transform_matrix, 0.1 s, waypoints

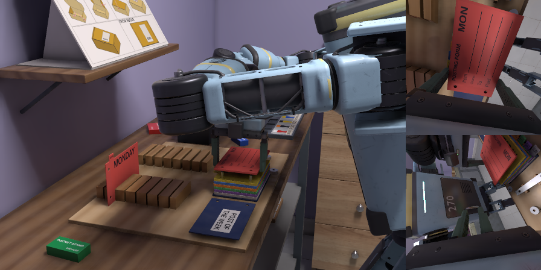R 335 -183 1052, -71 62 -32, 32 -11 -94, 22. L 336 35 936, 0 0 -100, -100 0 0, 104. Base. Camera 73 1080 1357, 31 -90 -31, -95 -32 0
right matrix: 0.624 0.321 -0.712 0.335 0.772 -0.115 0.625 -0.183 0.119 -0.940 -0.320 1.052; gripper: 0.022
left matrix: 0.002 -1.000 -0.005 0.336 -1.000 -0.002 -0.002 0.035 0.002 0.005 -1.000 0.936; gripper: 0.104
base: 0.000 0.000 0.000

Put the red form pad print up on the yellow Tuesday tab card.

right matrix: 0.625 0.320 -0.712 0.336 0.771 -0.110 0.628 -0.183 0.122 -0.941 -0.315 1.052
left matrix: 0.014 -1.000 -0.005 0.336 -1.000 -0.014 -0.003 0.035 0.003 0.005 -1.000 0.931; gripper: 0.094
